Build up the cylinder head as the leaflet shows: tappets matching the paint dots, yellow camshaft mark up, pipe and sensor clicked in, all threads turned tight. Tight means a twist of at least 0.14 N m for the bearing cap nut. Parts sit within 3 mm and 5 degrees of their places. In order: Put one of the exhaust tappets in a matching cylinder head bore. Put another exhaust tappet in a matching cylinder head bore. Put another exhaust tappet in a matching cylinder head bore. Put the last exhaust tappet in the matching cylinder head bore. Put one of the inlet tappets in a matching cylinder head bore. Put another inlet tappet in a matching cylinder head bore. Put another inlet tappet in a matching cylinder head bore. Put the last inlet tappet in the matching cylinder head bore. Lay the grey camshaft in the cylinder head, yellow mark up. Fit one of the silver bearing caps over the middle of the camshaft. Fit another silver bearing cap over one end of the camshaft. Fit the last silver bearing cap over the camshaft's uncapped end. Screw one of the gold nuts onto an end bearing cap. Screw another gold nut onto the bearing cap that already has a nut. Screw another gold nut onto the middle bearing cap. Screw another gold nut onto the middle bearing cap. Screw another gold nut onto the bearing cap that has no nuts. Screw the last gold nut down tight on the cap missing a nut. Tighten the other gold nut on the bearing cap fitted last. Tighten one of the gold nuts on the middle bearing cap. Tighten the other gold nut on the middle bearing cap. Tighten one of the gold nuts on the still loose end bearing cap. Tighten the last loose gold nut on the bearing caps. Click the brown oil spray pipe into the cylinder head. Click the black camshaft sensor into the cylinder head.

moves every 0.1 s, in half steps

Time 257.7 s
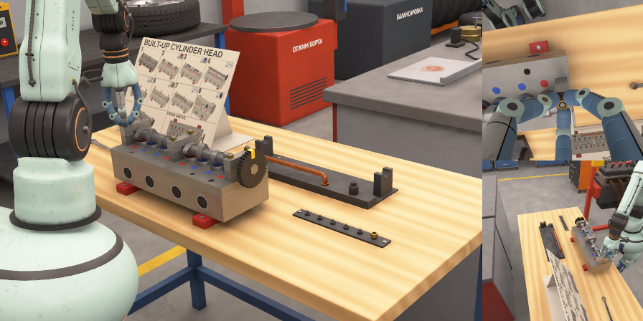C522 R423623626500600500497500600009t500487646i512502646m490508646e420504559

R500500500498610501500
R500500500500608500500
R500500500501608502500
R500500500501610502500
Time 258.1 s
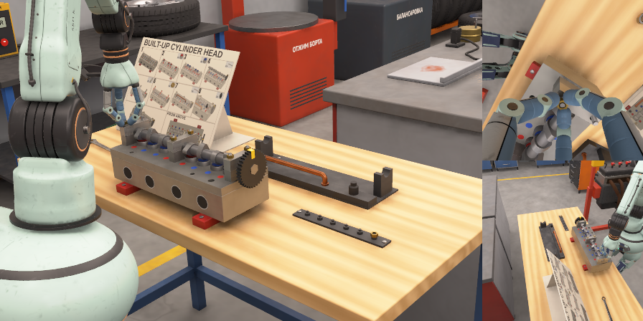C522 R423623626499600500572500570009t500487646i512502646m490508646e420504559

R500500500500610500500
R500500500500608500500
R500500500500610500500
R500500500500608500500
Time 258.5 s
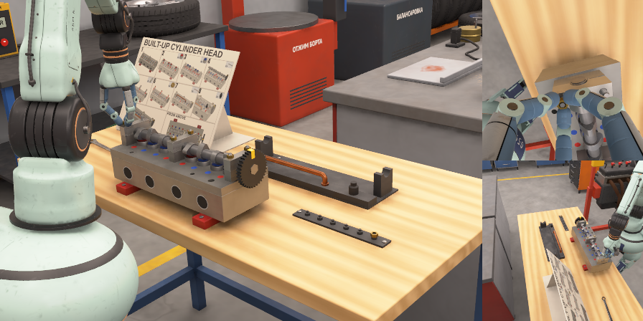C522 R423623626500600500600500494009t500487646i512502646m490508646e420504559

R500500500501608502500
R500500500501610502500
R500500500498610501500
R500500500498608501500
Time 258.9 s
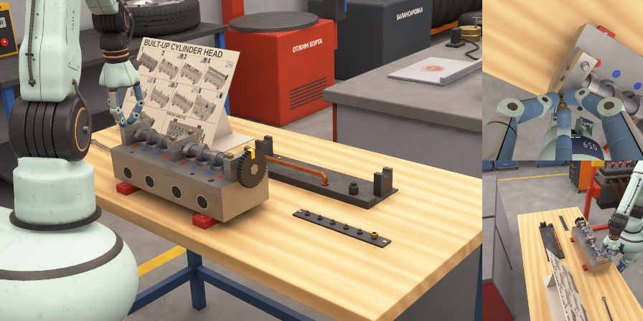C522 R423623626500600500562500422009t500487646i512502646m490508646e420504559

R500500500500608500500
R500500500500584500500t500506497
R500500500500540500500
hold
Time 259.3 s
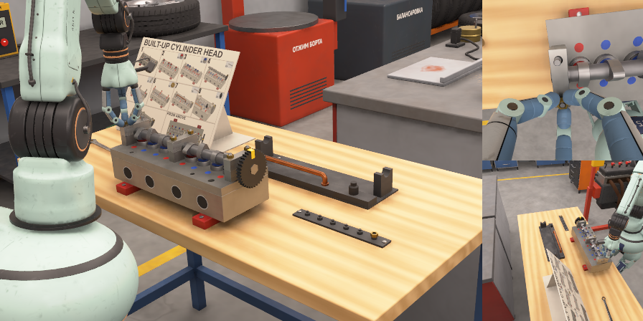C522 R423623626500600500518500402009t500487646i512502646m490508646e420504559

hold
Rt500504498i496498498m502498499
Rt500501499i499499499m501499499
Rt500499500i501501500m499501500
Rt500497500i503502500m497502500
Rt500497500m497502500
Ri502501500m498501500
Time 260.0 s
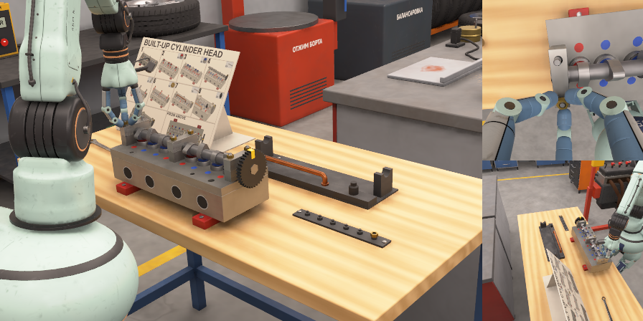C522 R423623626500600500519500402015t500484646i515504646m488510646e420504559

R500498500500492500500i501503500m498500500
R500498500500452500500t500499500i501504500
R500498500500408500500i500504501m498499501
R500498500500388500500
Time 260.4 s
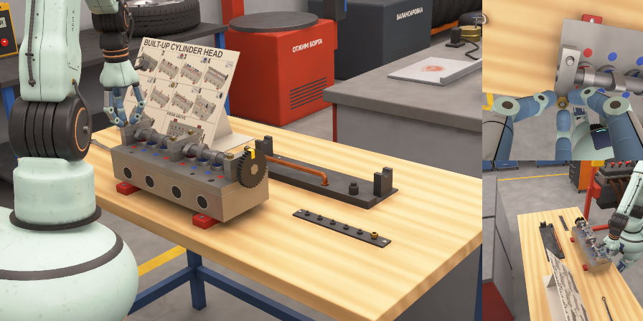C522 R423623626500600500552500415018t500483646i516507646m486509646e420504559

R500498500500382500500t500499500
R500500500502382499500
R500500500502384499500
R500500500500384500500
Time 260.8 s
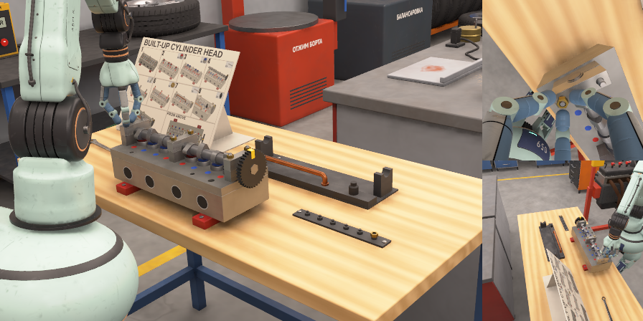C522 R423622626500600500599500488020t500482646i516509647m485509647e420503559

R500500500500386500500
R500500500500384500500
R500500500502382499500
R500500500502384499500
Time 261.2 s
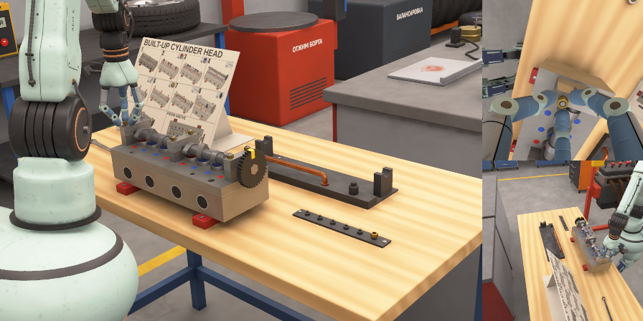C522 R423622626499600500573500569020t500482646i516509647m485509647e420503559

R500500500499384498500
R501500502499382498500
R501500502500384500500
R500500500500382500500
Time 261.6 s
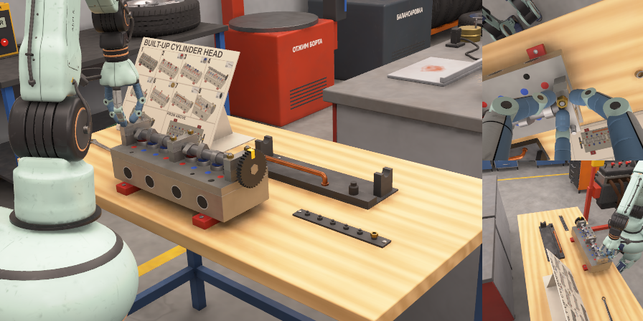C522 R423622626500600500492500600020t500482646i516509647m485509647e420504559

R499500498502384499500
R499500498502384499500
R500500500499384498500
R501500502499382498500
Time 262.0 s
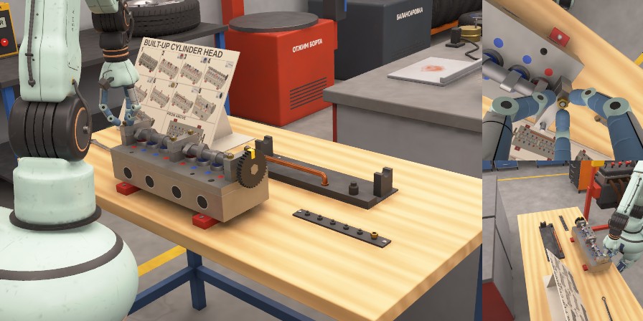C522 R423622626500600500417500556020t500482646i516509647m485509647e420503559

R498500501500384500500
R500500500500384500500
R500500500502384499500
R500502500502382499500
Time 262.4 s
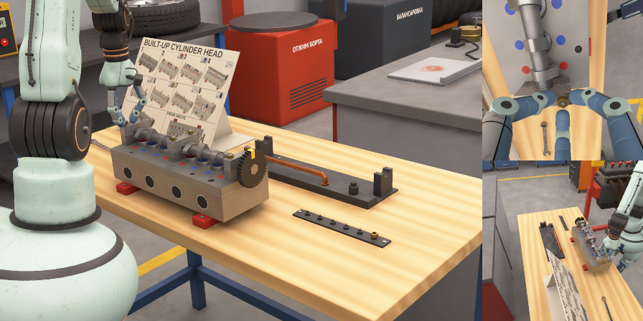C522 R423622626499600500404499471020t500482646i516509647m485509647e420504559

R500500500501392497500
R500500500499434498500
R500500500500478500500
hold
